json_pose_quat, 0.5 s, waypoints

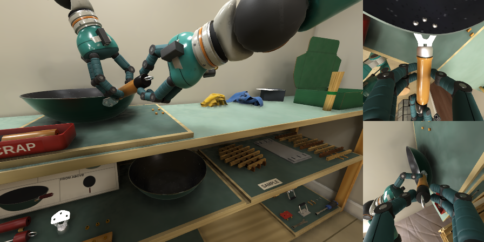R 434 265 931, 17 93 -32, -27 -27 -92, 27, tips 0 -23 146, 12 21 146, -12 21 146. L 447 356 907, 20 -36 -91, 97 -9 24, 21, tips 0 20 145, 12 -18 146, -12 -18 146. Base. Camera 177 43 943, 85 44 -30, 46 -89 0
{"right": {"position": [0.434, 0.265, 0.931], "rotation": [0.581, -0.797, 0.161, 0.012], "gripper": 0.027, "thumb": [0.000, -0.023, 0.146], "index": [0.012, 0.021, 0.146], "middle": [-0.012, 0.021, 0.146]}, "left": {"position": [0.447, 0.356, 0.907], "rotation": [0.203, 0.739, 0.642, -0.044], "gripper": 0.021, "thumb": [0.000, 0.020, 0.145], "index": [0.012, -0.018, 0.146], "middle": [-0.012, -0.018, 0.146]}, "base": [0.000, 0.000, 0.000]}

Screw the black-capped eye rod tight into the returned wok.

{"right": {"position": [0.432, 0.265, 0.932], "rotation": [0.543, -0.797, -0.156, -0.213], "gripper": 0.020, "thumb": [0.000, -0.024, 0.146], "index": [0.012, 0.012, 0.147], "middle": [-0.012, 0.014, 0.147]}, "left": {"position": [0.447, 0.355, 0.907], "rotation": [0.203, 0.739, 0.641, -0.043], "gripper": 0.006, "thumb": [0.000, -0.016, 0.125], "index": [0.012, 0.011, 0.132], "middle": [-0.012, 0.015, 0.129]}}
